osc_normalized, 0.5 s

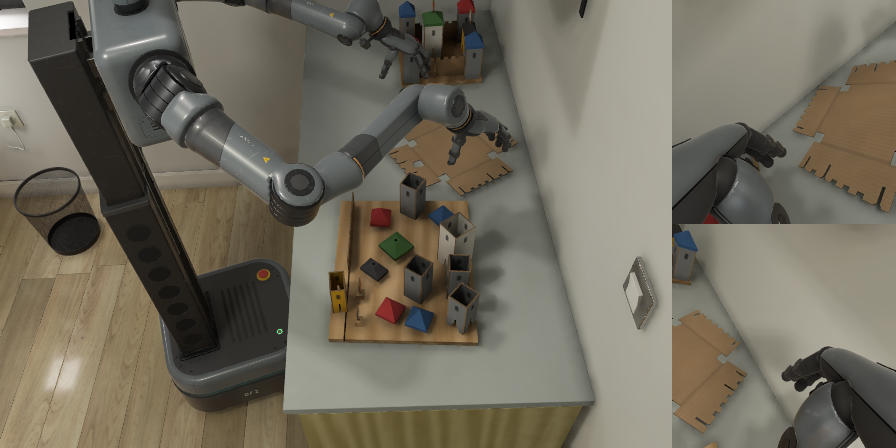R 676 -284 220, 1 1 -100, 98 20 1, 96, tips 17 -13 122, 29 106 123, 6 107 125, -18 107 121. L 671 136 134, 1 0 -100, -95 32 -1, 96, tips 17 13 122, 29 -106 123, 6 -107 125, -18 -107 121. Base. Camera 155 -1202 1232, 13 63 -77, 95 -29 -8

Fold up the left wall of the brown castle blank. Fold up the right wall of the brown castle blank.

[0.000, 0.001, -0.291, 0.000, 0.000, 0.000, -1.00, 0.000, 0.000, 0.000, 0.000, 0.000, 0.000, 0.000, 0.000, 0.000, 0.000, 0.000, 0.000, -0.002, -0.002, -0.294, 0.000, 0.000, 0.000, -1.00, 0.000, 0.000, 0.000, 0.000, 0.000, 0.000, 0.000, 0.000, 0.000, 0.000, 0.000, 0.000, 0.000, 0.000, 0.000]
